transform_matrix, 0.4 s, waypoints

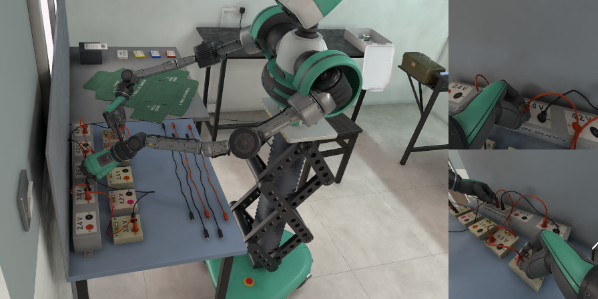R 591 -225 54, -21 57 -79, 94 35 0, 0, tips 11 38 123, 17 58 125, 6 44 64, -10 42 57, -22 41 52. L 714 32 87, 32 -55 -77, -86 -51 1, 0, tips 15 -35 124, 17 -57 126, 6 -44 64, -10 -42 57, -22 -42 51. Base. Camera 677 1140 972, -29 -76 -58, -95 28 12
right matrix: -0.278 0.937 -0.214 0.591 0.744 0.350 0.569 -0.225 0.608 -0.001 -0.794 0.054; gripper: 0.000; thumb: 0.011 0.038 0.123; index: 0.017 0.058 0.125; middle: 0.006 0.044 0.064; ring: -0.010 0.042 0.057; little: -0.022 0.041 0.052
left matrix: 0.396 -0.860 0.321 0.714 -0.661 -0.509 -0.550 0.032 0.637 0.005 -0.771 0.087; gripper: 0.000; thumb: 0.015 -0.035 0.124; index: 0.017 -0.057 0.126; middle: 0.006 -0.044 0.064; ring: -0.010 -0.042 0.057; little: -0.022 -0.042 0.051
base: 0.000 0.000 0.000

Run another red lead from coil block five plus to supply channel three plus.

right matrix: -0.282 0.937 -0.206 0.592 0.744 0.350 0.570 -0.226 0.606 0.007 -0.795 0.056; gripper: 0.012; thumb: 0.016 0.028 0.124; index: 0.015 0.066 0.125; middle: 0.007 0.044 0.073; ring: -0.010 0.041 0.065; little: -0.021 0.040 0.058
left matrix: 0.395 -0.861 0.321 0.714 -0.662 -0.509 -0.550 0.031 0.637 0.004 -0.771 0.087; gripper: 0.012; thumb: 0.015 -0.028 0.124; index: 0.015 -0.066 0.126; middle: 0.006 -0.044 0.072; ring: -0.010 -0.041 0.062; little: -0.021 -0.039 0.059
